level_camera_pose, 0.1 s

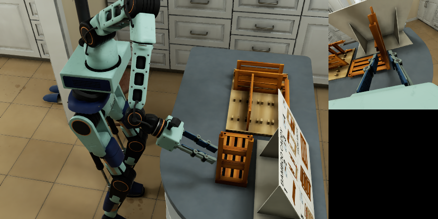R 116 986 875, 87 47 -18, -21 0 -98, 38. Base. Camera 1130, -2 67 74, 100 4 0
R529746469587547482479500402038 B500500500

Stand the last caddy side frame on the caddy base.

R524742472587547483485491401038
